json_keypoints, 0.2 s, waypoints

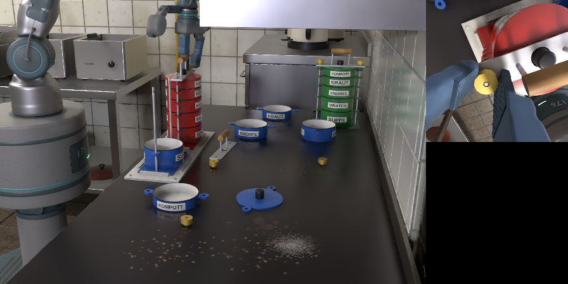R 485 117 237, -4 -5 -100, -66 -75 7, 23. Base. Camera 770 -1426 505, -12 94 -32, 99 13 0
{"arm": {"points": [490.3, 123.6, 357.1, 499.4, 133.6, 235.9, 470.8, 101.1, 238.9]}, "base": [0.0, 0.0, 0.000]}

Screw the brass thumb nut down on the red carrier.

{"arm": {"points": [489.1, 124.9, 357.9, 497.1, 127.6, 237.0, 465.8, 116.0, 239.3]}, "base": [0.0, 0.2, 0.000]}
